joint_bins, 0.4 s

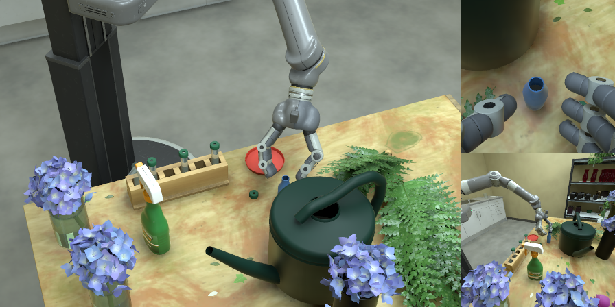R joints -17 71 -54 78 10 39 141, 722 -336 93, 10 -63 -77, -99 -17 1, 50, tips 0 -36 175, 30 37 178, 0 37 178, -30 37 178. Torso joints 903. Camera 1114 -1486 1378, -30 64 -71, 91 42 0

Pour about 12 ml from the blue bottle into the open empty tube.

139 143 133 115 134 121 131 83 128 121 131 128 130 129 128 130 129 128 130 129 128
